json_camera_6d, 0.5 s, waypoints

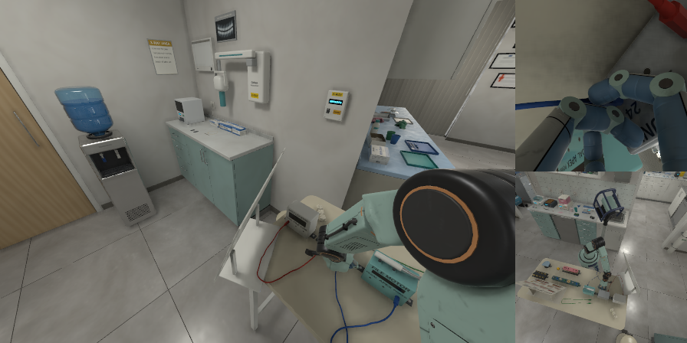R 310 347 647, 42 60 68, 62 -74 27, 17, tips 0 28 102, 7 -7 124, -9 -6 125. Base. Camera 1521, 0 -85 -52
{"arm": {"position": [0.310, 0.347, 0.647], "rotation": [-0.664, -0.307, 0.681, 0.616, -0.741, 0.267], "gripper": 0.017, "thumb": [0.000, 0.028, 0.102], "index": [0.007, -0.007, 0.124], "middle": [-0.009, -0.006, 0.125]}, "base": [0.000, 0.000, 0.000]}

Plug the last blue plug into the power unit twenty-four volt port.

{"arm": {"position": [0.305, 0.350, 0.642], "rotation": [-0.665, -0.307, 0.681, 0.617, -0.739, 0.271], "gripper": 0.000, "thumb": [0.000, 0.029, 0.102], "index": [-0.002, 0.000, 0.122], "middle": [0.000, 0.000, 0.122]}, "base": [0.000, 0.000, 0.000]}
